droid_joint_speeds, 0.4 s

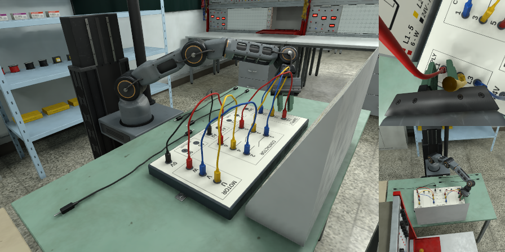R joints -32 59 43 -39 82 99, 648 225 80, 31 -54 -78, -87 -50 0, 22. Torso joints 341. Base. Camera 906 -589 431, -59 66 -46, 76 64 -5

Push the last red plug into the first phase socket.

[0.04, -0.02, -0.07, 0.00, 0.05, -0.09, 0.77, 0.000, 0.000, 0.000, 0.000]
